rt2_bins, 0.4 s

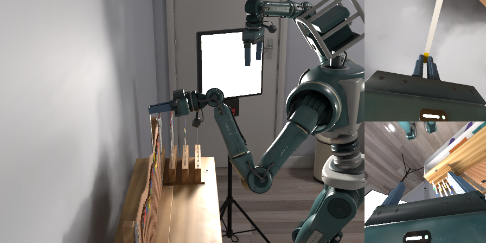R 353 -6 427, 0 0 -100, 0 100 0, 110. L 497 529 363, 87 47 -17, -47 88 0, 11. Base. Camera -302 1728 849, 47 -81 -35, -87 -49 -3

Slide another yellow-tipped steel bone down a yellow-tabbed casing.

0 128 128 128 128 128 128 0 126 127 85 128 128 128 233 128 128 128
